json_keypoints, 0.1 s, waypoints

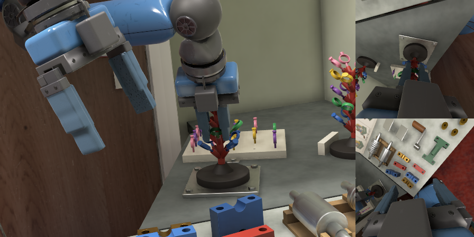R 433 -205 213, 34 1 -94, -46 -87 -18, 94. L 540 84 109, 5 42 -91, -99 12 0, 22. Base. Camera 548 -781 350, -8 97 -24, 99 5 -11
{"right": {"points": [391.7, -206.8, 325.5, 459.3, -155.7, 223.2, 406.4, -254.5, 202.4]}, "left": {"points": [533.1, 33.7, 218.2, 518.7, 86.4, 109.4, 560.3, 81.4, 109.5]}, "base": [0.0, 0.0, 0.000]}

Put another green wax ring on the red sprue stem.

{"right": {"points": [391.7, -206.7, 325.5, 459.3, -155.7, 223.2, 406.4, -254.5, 202.4]}, "left": {"points": [533.1, 33.9, 218.0, 519.2, 86.2, 109.0, 559.6, 81.6, 109.2]}, "base": [0.1, -0.5, 0.000]}
